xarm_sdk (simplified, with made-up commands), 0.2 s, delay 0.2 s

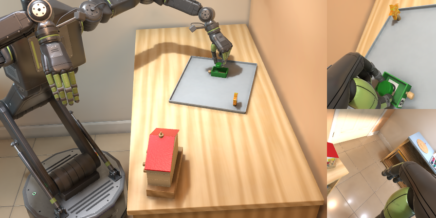R 473 -160 360, -1 0 -100, 94 -34 -1, 96, tips 15 -12 123, 21 106 124, 4 106 125, -13 107 122, -28 104 102. L 405 628 58, 0 -1 -100, -99 11 0, 13, tips 15 -27 124, 15 -65 125, 7 -45 63, -10 -42 57, -22 -42 51. Base. Camera 1353 -618 1000, -58 54 -61, 71 71 -4
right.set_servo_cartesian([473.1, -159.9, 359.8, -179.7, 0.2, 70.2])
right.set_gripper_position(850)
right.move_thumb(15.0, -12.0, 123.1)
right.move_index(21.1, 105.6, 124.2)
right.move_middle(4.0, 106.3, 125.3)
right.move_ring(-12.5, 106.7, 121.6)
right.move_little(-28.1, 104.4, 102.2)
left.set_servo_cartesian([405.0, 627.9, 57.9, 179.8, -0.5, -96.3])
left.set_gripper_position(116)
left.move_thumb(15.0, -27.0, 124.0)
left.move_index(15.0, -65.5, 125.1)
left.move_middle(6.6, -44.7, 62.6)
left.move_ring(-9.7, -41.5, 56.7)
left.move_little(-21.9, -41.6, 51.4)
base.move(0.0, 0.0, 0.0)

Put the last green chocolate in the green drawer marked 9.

right.set_servo_cartesian([472.4, -160.3, 360.1, -179.7, 0.1, 70.2])
left.set_servo_cartesian([408.4, 628.0, 55.9, 180.0, -0.1, -95.5])
left.set_gripper_position(0)
left.move_thumb(16.0, -41.4, 120.2)
left.move_index(17.0, -52.4, 121.4)
left.move_middle(6.6, -44.7, 62.5)
left.move_ring(-10.7, -42.4, 55.7)
left.move_little(-21.8, -41.5, 50.5)
